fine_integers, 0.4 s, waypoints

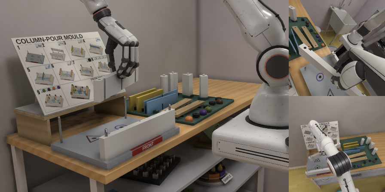R 567 143 241, 18 7 -98, -88 -42 -20, 17, tips 21 47 177, 30 86 179, 5 84 178, -17 81 173, -39 82 156. Base. Camera -218 1007 426, 60 -77 -23, -79 -61 -4
56687,14325,24107,-25156,15875,-1758,1697,2135,4703,17658,3022,8621,17871,530,8438,17798,-1747,8086,17312,-3928,8204,15550,0,0,0

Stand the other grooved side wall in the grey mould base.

63510,19365,21144,-22023,20010,-2127,201,1991,6923,16951,2861,7101,17343,576,7964,17535,-1702,7707,17132,-3922,8202,15552,15,21,1
